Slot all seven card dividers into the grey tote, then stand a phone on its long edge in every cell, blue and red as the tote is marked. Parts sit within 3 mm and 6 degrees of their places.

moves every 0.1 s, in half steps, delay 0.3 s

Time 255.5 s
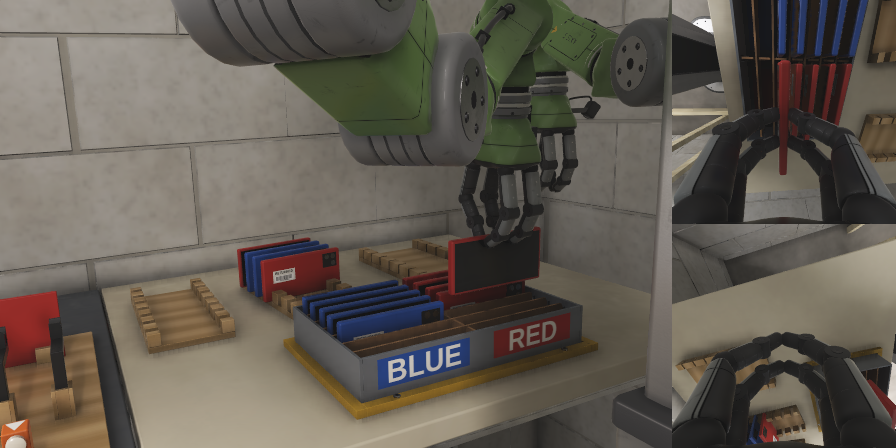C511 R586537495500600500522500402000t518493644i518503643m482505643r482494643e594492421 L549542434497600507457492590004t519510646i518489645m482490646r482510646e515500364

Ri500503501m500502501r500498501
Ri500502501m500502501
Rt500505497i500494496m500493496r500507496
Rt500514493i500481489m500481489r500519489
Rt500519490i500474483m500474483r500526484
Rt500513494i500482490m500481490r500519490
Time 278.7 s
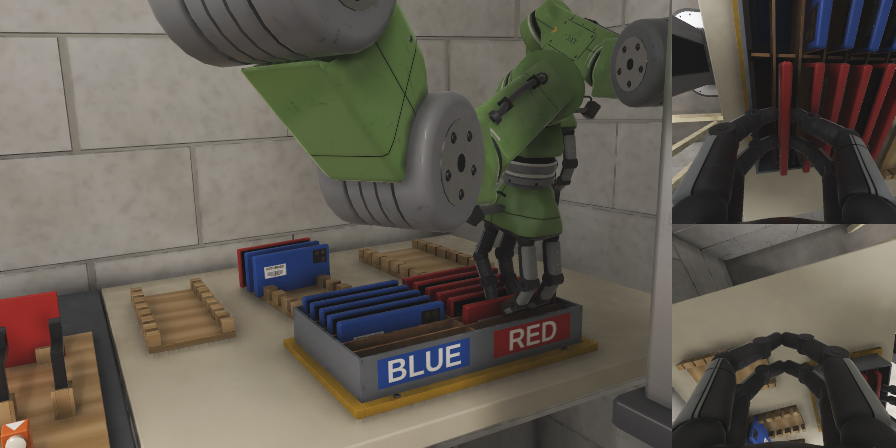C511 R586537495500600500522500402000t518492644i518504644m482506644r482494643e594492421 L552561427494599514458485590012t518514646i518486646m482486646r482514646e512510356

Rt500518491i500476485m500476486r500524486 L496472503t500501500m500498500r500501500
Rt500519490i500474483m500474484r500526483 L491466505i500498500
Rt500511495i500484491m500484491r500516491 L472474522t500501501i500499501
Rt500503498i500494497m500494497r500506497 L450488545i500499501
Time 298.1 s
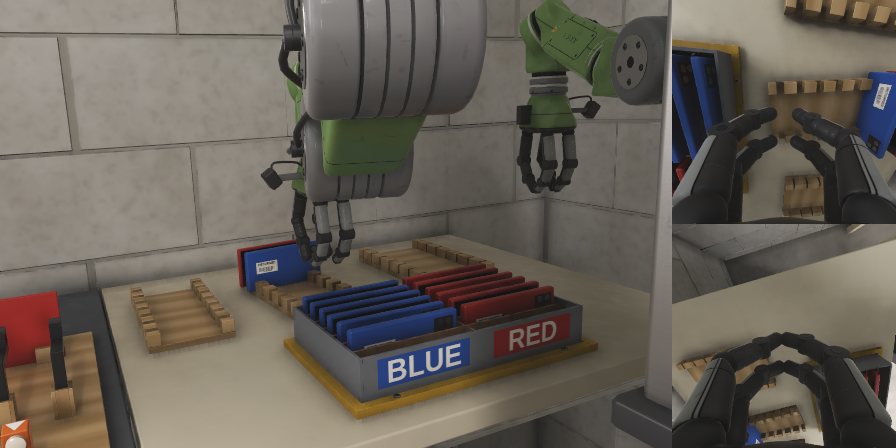C511 R586537495500600500522500402000t518491644i518505644m482506644r482493644e594491421 L489554468495599509452490587016t518516647i518484647m482485646r482516646e502507387

Rt500517491i500478486m500477486r500523486 L456500594504496502500
Rt500519490i500475483m500474483r500526483 L458502586504496502500
Rt500512495i500484491m500483491r500517491 L464502573
Rt500504498i500493497m500493497r500507497 L472500555
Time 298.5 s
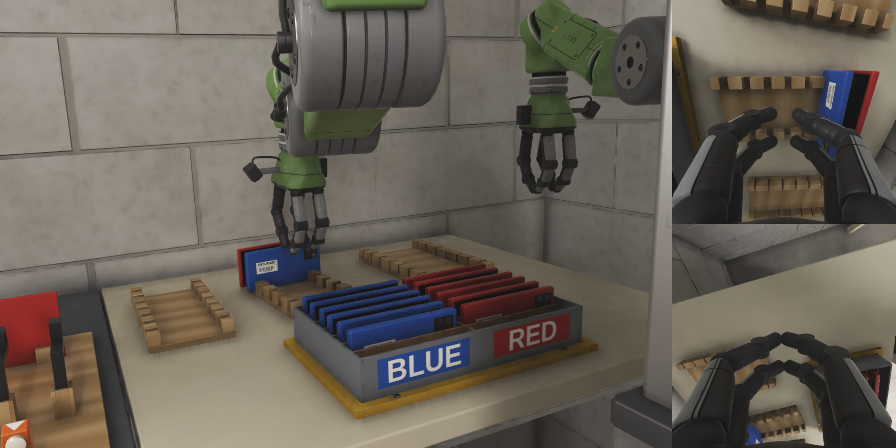C511 R586537495500600500522500402000t518492644i518504644m482505643r482494643e594491420 L480553486495600508449491586016t518516647i518484647m482485646r482516646e498500402

Rt500497501i500503502m500502502r500498502 L483500536
Rm500503502r500498502 L492500516
Rm500502501r500498501 L498500504
Rt500504499i500495498m500496498r500504498
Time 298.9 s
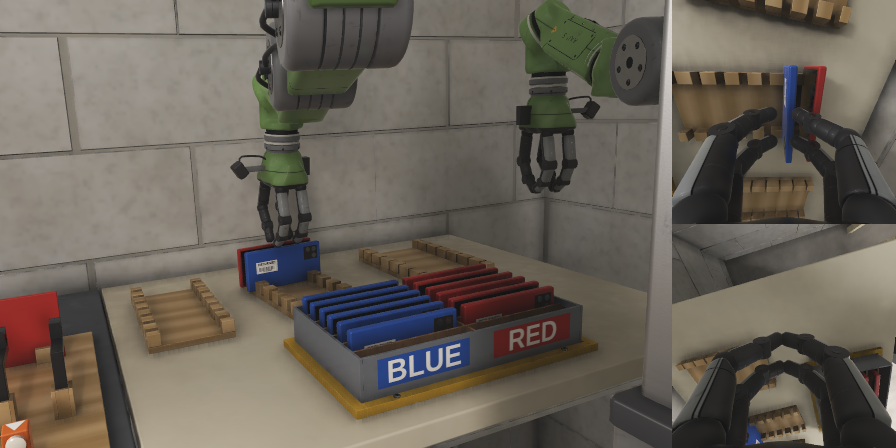C511 R586537496500600500522500402000t518492644i518504644m482505643r482494643e594491420 L473554500494600508448490585016t518516647i518484647m482485646r482516646e493488418

Rt500513494i500482490m500483490r500517490
Rt500520490i500473483m500473483r500527483
Rt500515492i500478486m500479487r500521487
Rt500508496i500488493m500488494r500511494
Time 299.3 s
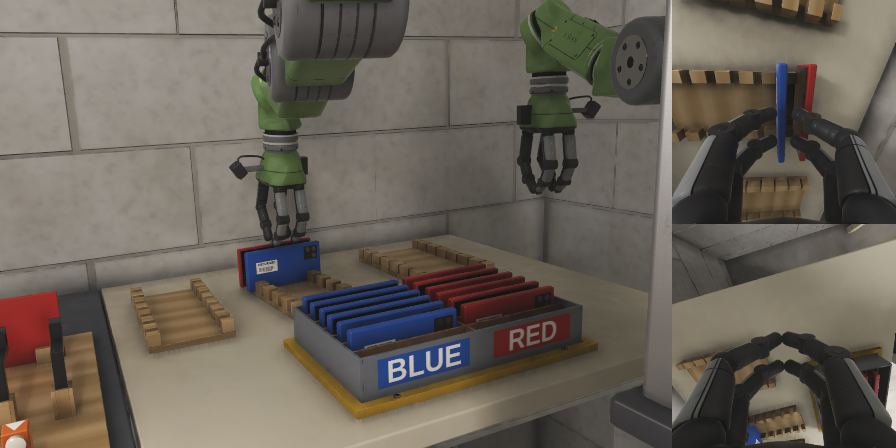C511 R586537495500600500522500402000t518492644i518505645m482506644r482493644e594491420 L473554502494599509448489585016t518516647i518484647m482485646r482516646e493486420

Rt500500499i500498499m500498500r500501500
Rt500497501i500502501m500503502r500497502 L500498496
Rt500497501i500502501m500503501
hold
Rt500505498i500493497m500493497r500507497
Rt500514494i500481490m500481490r500519490
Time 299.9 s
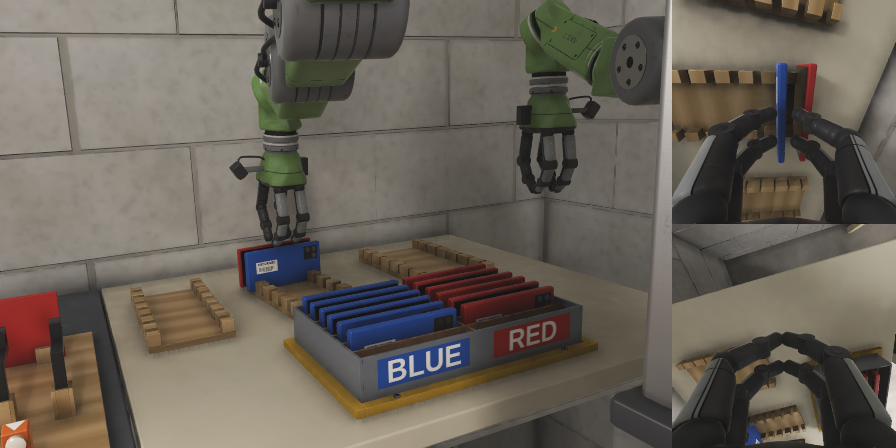C511 R586537495500600500522500402000t518491644i518505645m482506644r482493644e594491420 L473554502494599509448489585016t518516647i518484647m482485646r482516646e493486420

Rt500520489i500473482m500473483r500527482
Rt500512494i500483490m500482490r500518490
Rt500504498i500492497m500493497r500508497
Rt500498501i500502501m500502501r500498501
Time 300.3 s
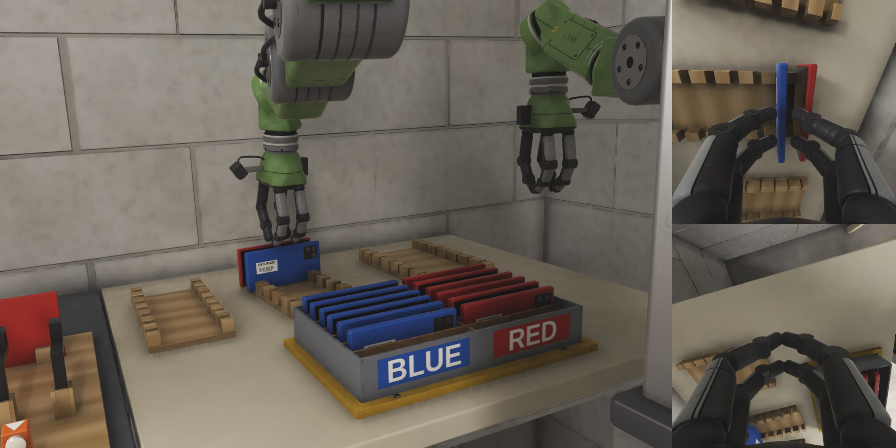C511 R586537495500600500522500402000t518492644i518504645m482506644r482494644e594491420 L473554502494599509448489585016t518516647i518484647m482485646r482516646e493486420

Rt500498500i500502501m500502501r500498501
hold
Rt500503498i500496498m500496498r500505498
Rt500512495i500483491m500483491r500517491
Rt500519490i500474482m500474483r500527483
Rt500514492i500480487m500479487r500521487
Rt500507496i500489494m500489494r500511494
Rt500499500i500499500m500499500r500501500
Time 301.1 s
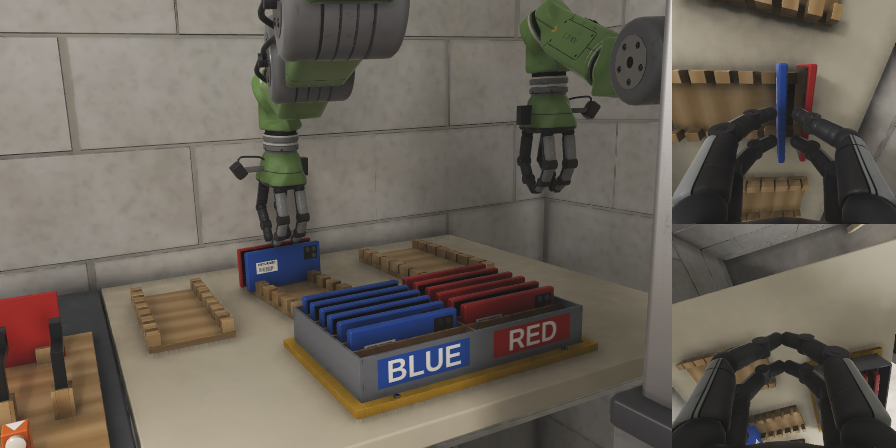C511 R586537495500600500522500402000t518493643i518504644m482505643r482494643e594491420 L473554502494599509448489585016t518516647i518484647m482485646r482516646e493486420

Rt500497501i500503501m500503501r500497501
Rt500497501m500503501
Rm500501501
Rt500507497i500490495m500490495r500510495
Rt500516493i500478488m500478488r500522488
Rt500519490i500474484m500474484r500526484
Rt500514493i500480488m500479488r500521488
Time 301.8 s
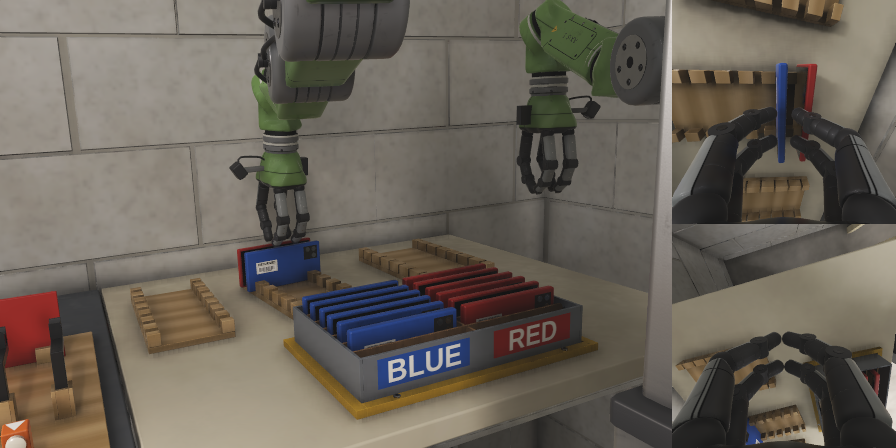C511 R586537495500600500522500402000t518490644i518506645m482508644r482492644e594491420 L473554502494599509448489585016t518516647i518484647m482485646r482516646e493486420

Rt500507497i500489495m500489495r500511495
Rt500499500i500499500m500499500r500501500
Rt500497501i500503502m500502502r500498502
Rm500502501r500498501
Rt500500499i500501500m500500499r500500499 L500504496
Rt500510496i500487493m500487493r500513493 L502514496501500498500
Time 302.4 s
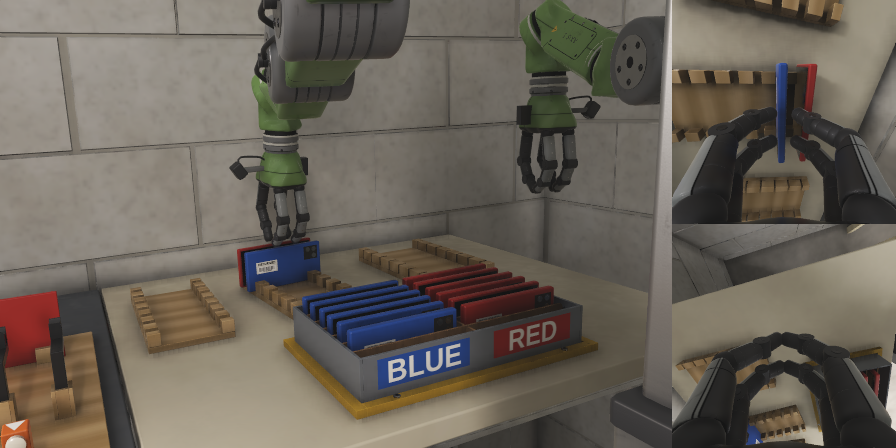C511 R586537495500600500522500402000t518491644i518504644m482506644r482493644e594491420 L473554502494599509448489585016t518516647i518484647m482485646r482516646e493486420

Rt500518491i500475484m500476485r500524485 L502520496
Rt500518491i500475484m500476485r500524485 L499522497
Rt500510495i500485491m500486492r500514492 L499518497
Rt500502499i500495498m500496499r500505499 L499510497
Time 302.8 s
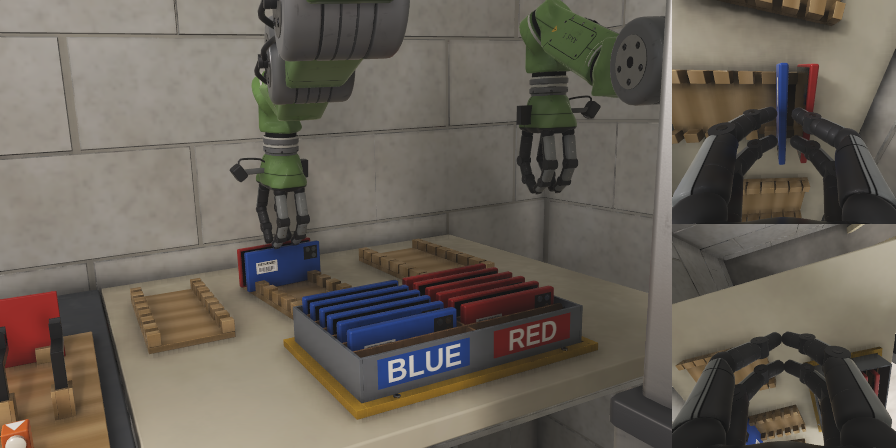C511 R586537495500600500522500402000t518492644i518504644m482506643r482493643e594491420 L473556502494599509448489585016t518516647i518484647m482485646r482516646e493487420

Rt500497501i500502501m500503502r500497502
Rt500497501i500502501
hold
Rt500504498i500493497m500492497r500508497
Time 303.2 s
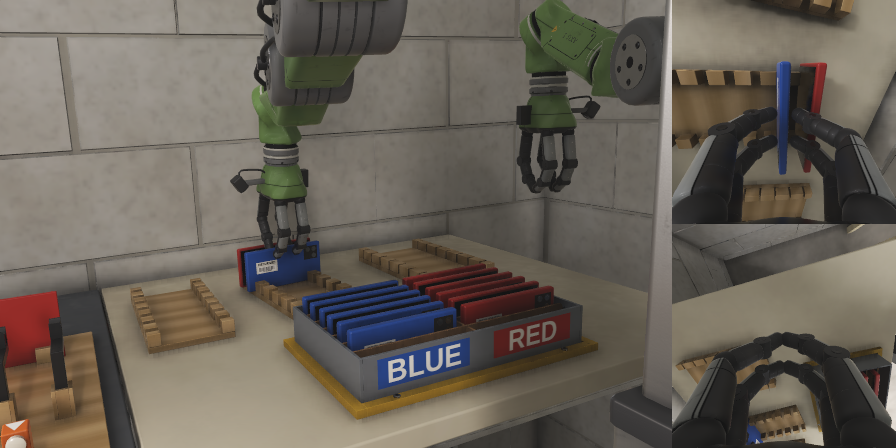C511 R586537495500600500522500402000t518493644i518504644m482505643r482494643e594491420 L473560502495599509448489585016t518516647i518484647m482485646r482516646e492487421

Rt500514493i500481489m500480489r500520489
Rt500519490i500474483m500473483r500527483
Rt500513493i500482489m500481488r500519488
Rt500505498i500492496m500491496r500509496
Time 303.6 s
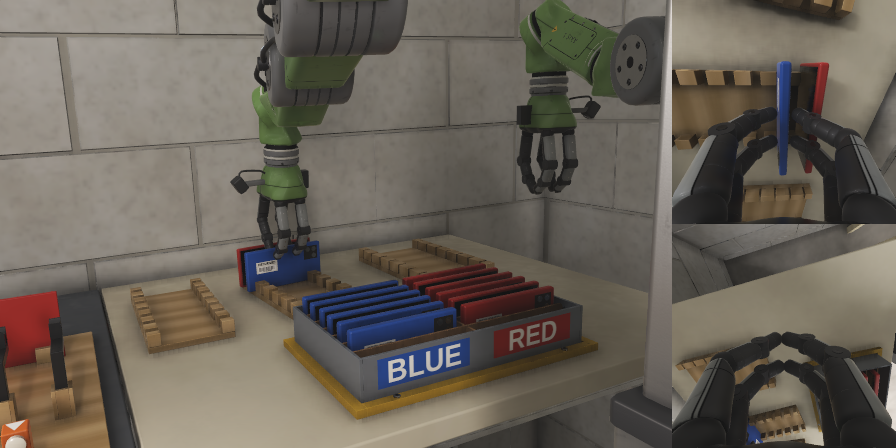C511 R586537495500600500522500402000t518493643i518503644m482505644r482494644e594491420 L473560502495599510448489585016t518516647i518484647m482485646r482516646e492487421

Rt500498501i500502501m500501501r500499501 Lt500495500i500505500m500503501r500496501
Rt500497501i500503502m500502501r500498501 Lm500504501
Lt500494500i500506500m500505500r500495500
Rt500500499i500499499m500498499r500502499 Lt500494500i500501500m500506500r500494500
Rt500510495i500485492m500485492r500515492 Lt500497499i500504499m500504499r500496499
Rt500519490i500475483m500475484r500525484 Lt500489494i500517492m500516492r500484492
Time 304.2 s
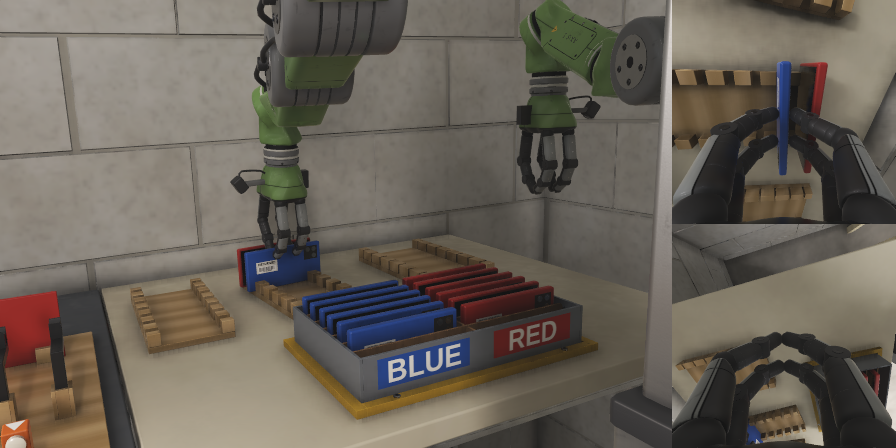C511 R586537495500600500522500402000t518490645i518506645m482507645r482492644e594491420 L473560502495599510448489585009t518512647i518487647m482487647r482513647e492487421

Rt500517491i500477485r500523485 Lt500482490i500529484m500528484r500474485
Rt500509496i500487493m500486493r500514493 Lt500478487i500533480m500533480r500469481
Rt500502500i500496499m500496499r500504499 Lm500532481
Rt500497501i500503502m500503502r500497502 Lt500479488
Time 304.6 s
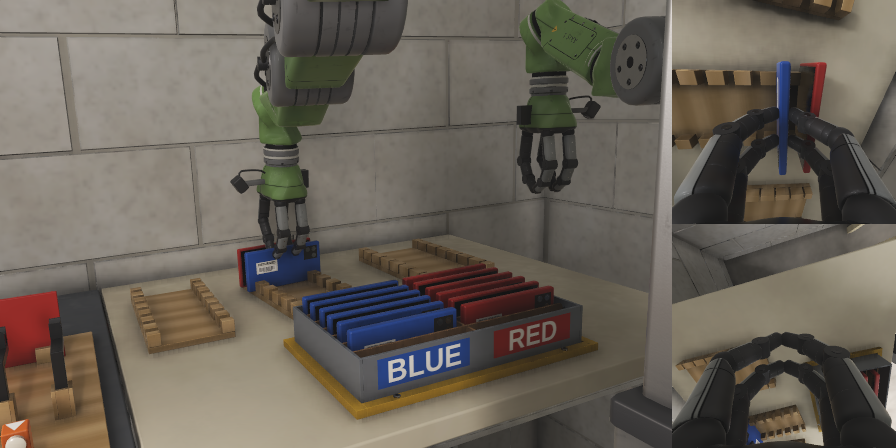C511 R586537495500600500522500402000t518493643i518503643m482505643r482495643e594491420 L473560502495599509448489585005t518510647i518489647m482489647r482510647e492487421

Rm500503501r500497501 L499490497
L499474497
Rt500506498i500491496m500491496r500509496 L499450497
Rt500515493i500479488m500479488r500521489 L500422496
Rt500519490i500474483m500473483r500527484 L506410483
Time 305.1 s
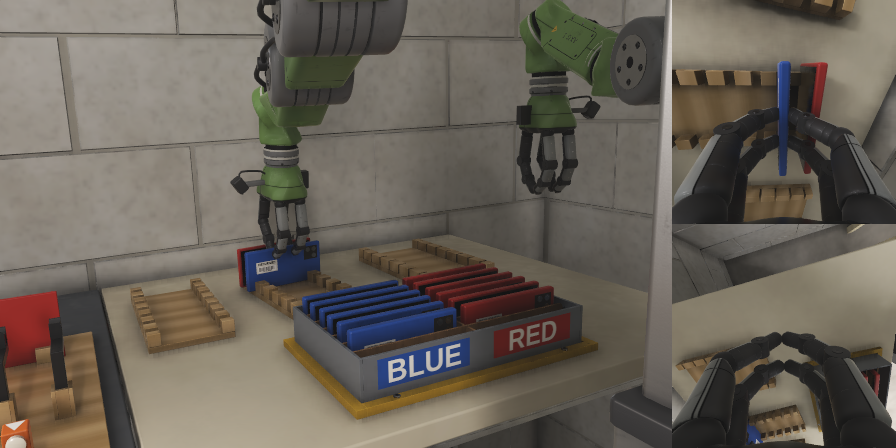C511 R586537495500600500522500402000t518490644i518506645m482508645r482492644e594491420 L473559502495599509448489585004t518509646i518489646m482489646r482510646e492487420

Rt500513493i500481488m500481489r500519489 L522424453
Rt500506497i500491495m500491495r500509495 L536452422
Rt500498501i500501501m500501501r500499501 L544478401498502499500
Rt500497501i500503501m500502501r500497501 L548492392496504498500
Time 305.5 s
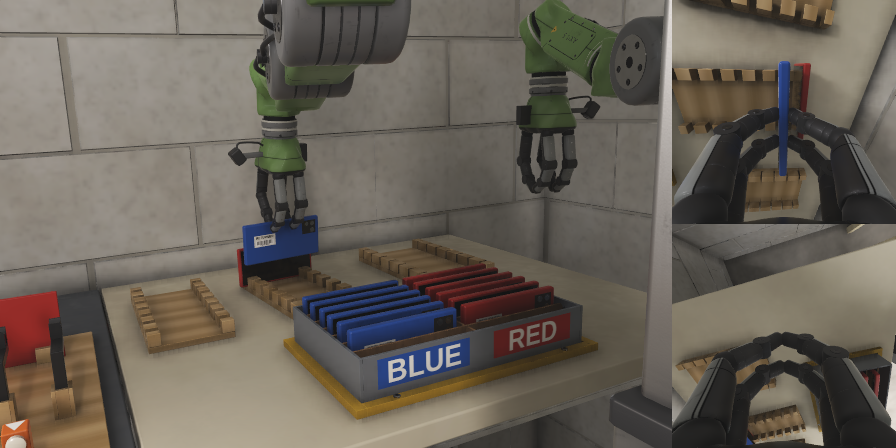C511 R586537495500600500522500402000t518493644i518503644m482505643r482495643e594491420 L473546501494599510448488585004t518509646i518489646m482489646r482510646e493485419

Re498498504 L549500390e526546415
Rt500501499i500498499m500498499r500502499 L550500393496504498500
Rt500511495i500485492m500485492r500515492 L549502395496504498500
Rt500519490i500474484m500474484r500526484 L550500393495504497500
